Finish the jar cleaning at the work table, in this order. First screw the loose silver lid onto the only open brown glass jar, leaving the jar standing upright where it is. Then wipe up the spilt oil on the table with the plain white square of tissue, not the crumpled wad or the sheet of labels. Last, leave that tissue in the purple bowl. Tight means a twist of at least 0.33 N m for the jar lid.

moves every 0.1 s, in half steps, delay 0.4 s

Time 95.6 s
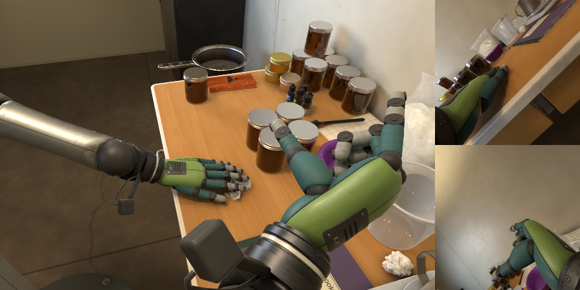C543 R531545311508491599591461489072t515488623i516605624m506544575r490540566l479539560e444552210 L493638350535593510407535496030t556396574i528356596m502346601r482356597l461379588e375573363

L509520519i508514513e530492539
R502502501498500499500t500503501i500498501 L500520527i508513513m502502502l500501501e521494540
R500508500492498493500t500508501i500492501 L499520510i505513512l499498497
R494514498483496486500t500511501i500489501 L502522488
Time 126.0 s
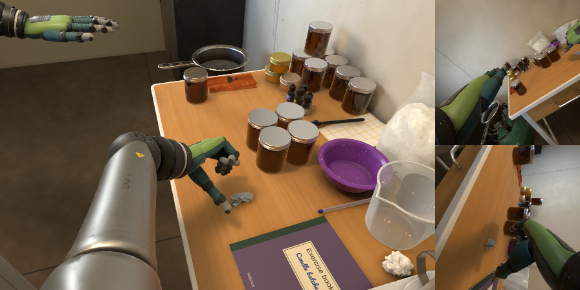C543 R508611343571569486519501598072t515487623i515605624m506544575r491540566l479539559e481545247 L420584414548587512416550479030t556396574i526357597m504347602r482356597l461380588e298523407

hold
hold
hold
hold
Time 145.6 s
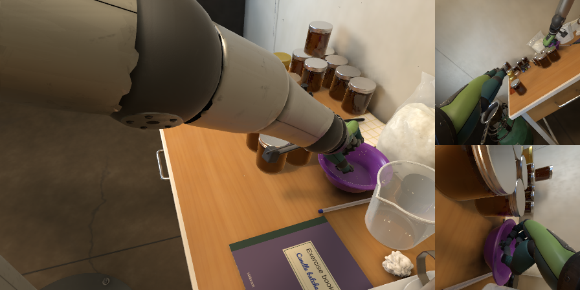C543 R571614359561578488517502599000t517537607i520552608m506545563r490543556l478541551e489523297 L420584414548587512416550479030t556396574i526357597m504347602r482356597l461380588e298522407

Rm500500502r500500502
hold
Rl501500501
hold
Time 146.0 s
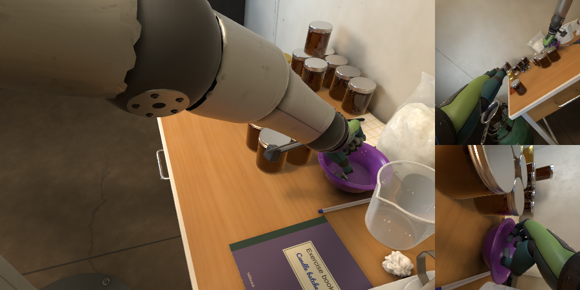C543 R572614359561578487517503599005t517532606i518561608m506544572r490541564l478540557e489523298 L420584414548587512416550479030t556396574i526357597m504347602r482356597l461380588e298523407

hold
Rl500499501
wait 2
R497504497499500502500e504504487
R493500496e512504466
R499484498500500500500e518502455
R504474501e518496462
R502476501t500498500i500502500e515488471
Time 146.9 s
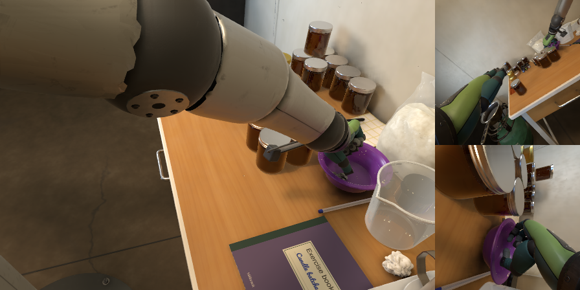C543 R571614359561578487517503599007t517531606i518563608m506543574r490541566l478539560e489523298 L420584414548587512416550479030t556396574i526357597m504347602r482356597l461380588e298523407

R498468499t500493501i499507500e521478467
R494454498t500491501i499508500e528468456
R495450496
R495458496t499497499
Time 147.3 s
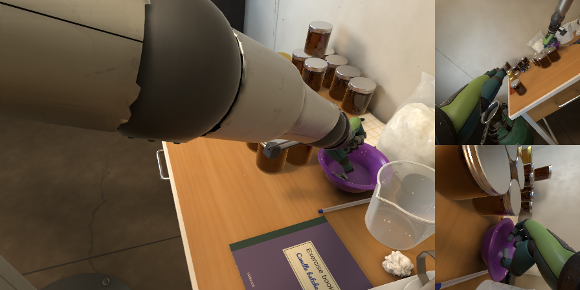C543 R571611358561579487517503599007t517531606i518563608m506543574r490541566l478539560e492523291 L420584414548587512416550479030t556396574i526357597m504347602r482356597l461380588e298523407

R496474499
hold
hold
hold
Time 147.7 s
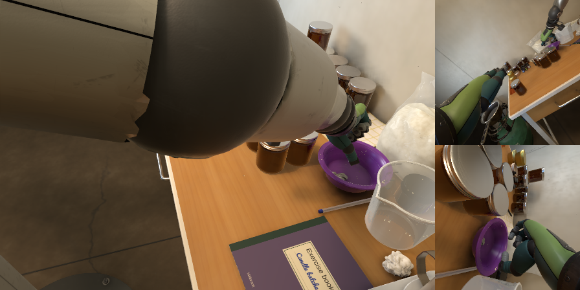C543 R570602358561578487517503599019t517523607i517570608m506544574r490541566l478539560e497517282 L420584414548587512416550479030t556396574i526357597m504347602r482356597l461380588e298523407

R490486493
R476468482
R463448472
R449438461502500501500t500497500i499503499
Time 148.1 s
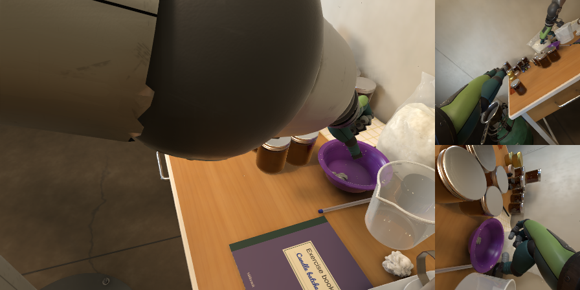C543 R570599358561579487517503599019t516523606i517571608m506544574r490541566l478539560e499515280 L420584414548587512416550479030t556396574i526357597m504347602r482356597l461380588e298523407

R441442448506502500500t499494501i499506500e508472400
R435456438511502499500t500498500i500502500e497484393
R431470431513502500500t499494502i499506502
R429480424515502498500t500498500i500502500
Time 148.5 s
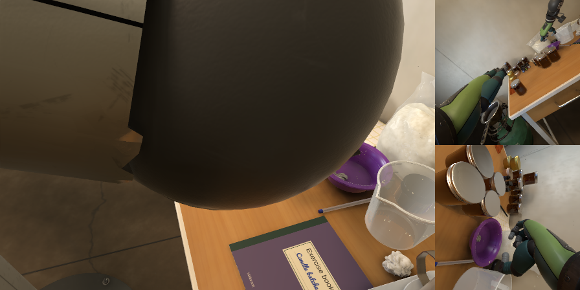C543 R565592354561578487517503599019t516523606i517571608m506544574r490541566l478539560e501511270 L420584414548587512416550479030t556396574i526357597m504347602r482356597l461380588e298523407

R430484422517502499500t499492507i499508507
R430484422517502499500t500496506i500503503
R428484419517502499500t499494508i499507508e452502397
R432486423517504499500i500503504e449496407
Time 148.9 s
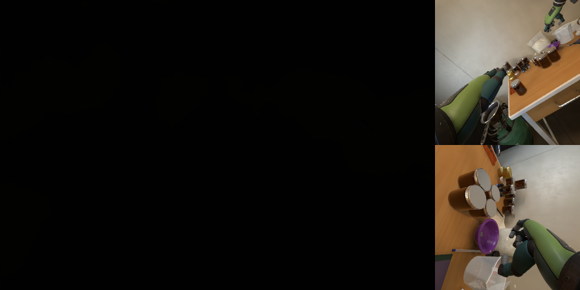C543 R551582342561578492518496598026t516518607i516575608m506544574r490541566l478539560e501508247 L420584414549587512416550479030t556396574i526357597m504347602r482356597l461380588e298523407

R433486425515504498500t500495507i500507511e447492415
R434488428515502498500i500502504e445488420
R450490445513500498500t500495506i500505506
R466494462509500499500t501490505i500509503
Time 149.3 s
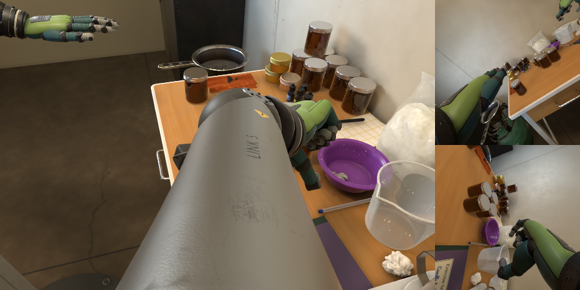C543 R536577324563578502519482597037t515511614i515582614m506544574r490541566l478539560e492510222 L420584414549587512416550479030t556396574i526357597m504347602r482356597l461380588e298523407

R483498480t499487503i500514502
Rt502486500i500512499
Rt500490498
Ri500503499
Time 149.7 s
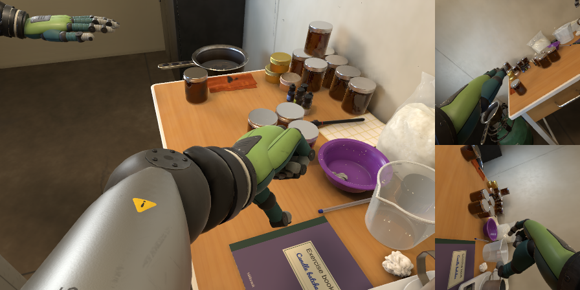C543 R523574310564576510520471594045t515506621i515589623m506544574r490541566l478539560e481507205 L420583414549587512416550479030t556396574i526357597m504347602r482356597l461380588e298523407

hold
hold
hold
hold
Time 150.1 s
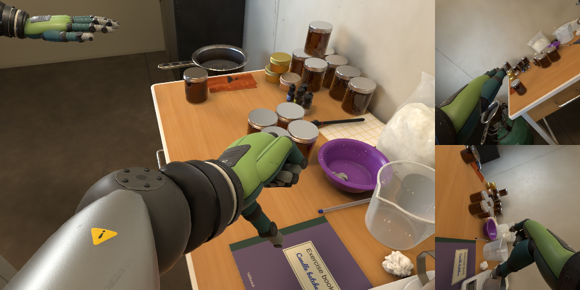C543 R521574307565576511520470593069t516490624i515604624m506544574r490541566l478539560e479506203 L420584414548587512416550479030t556396574i526357597m504347602r482356597l461380588e298523407

hold
hold
hold
hold
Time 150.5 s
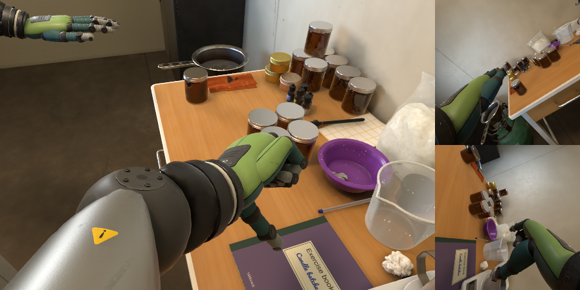C543 R521574307564576511520470593072t516488623i515605624m506544574r490541566l478539560e479506203 L420584414548587512416550479030t556396574i526357597m504347602r482356597l461380588e298523407

hold
hold
hold
hold
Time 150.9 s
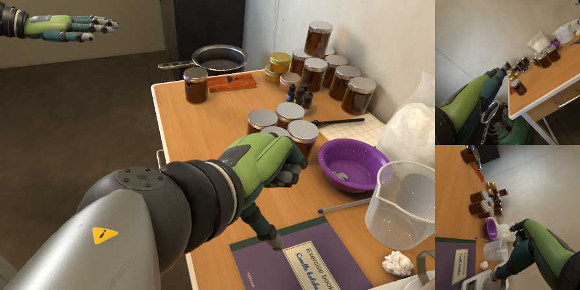C543 R521574307564576511520470593072t515488623i515605624m506544574r490541566l478539560e479506203 L420584414548587512416550479030t556396574i526357597m504347602r482356597l461380588e298523407

hold
hold
hold
hold
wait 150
done
